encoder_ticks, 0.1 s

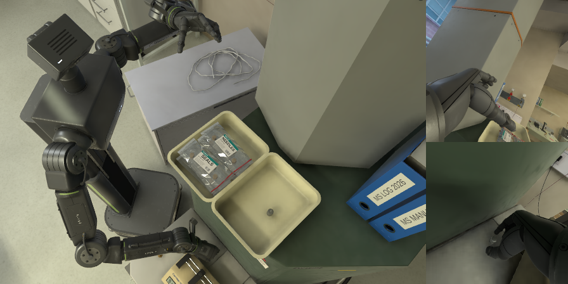R joints 14 45 -34 88 25 -44 52, 521 -314 934, 4 18 -98, 96 -27 -1, 18, tips 13 18 104, 13 61 106, 6 37 62, -8 33 55, -18 33 50. L joints 86 46 -33 130 53 -60 114, 424 63 1654, 30 -95 -10, -87 -23 -43, 81, tips 13 10 103, 18 -89 104, 3 -89 105, -11 -90 102, -24 -88 86. Torso joints 945. Camera 564 -501 2224, -8 45 -89, 99 17 0
2204,2564,1660,3047,2338,1547,2636,18,13,18,104,13,61,106,6,37,62,-8,33,55,-18,33,50,3031,2569,1678,3527,2651,1365,3347,81,13,10,103,18,-89,104,3,-89,105,-11,-90,102,-24,-88,86,945

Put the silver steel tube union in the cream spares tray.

2202,2561,1660,3044,2333,1550,2638,19,13,17,104,13,61,106,5,37,62,-8,33,54,-18,33,50,3030,2569,1678,3527,2651,1365,3347,81,13,10,103,18,-89,104,3,-89,105,-11,-90,102,-24,-88,86,945
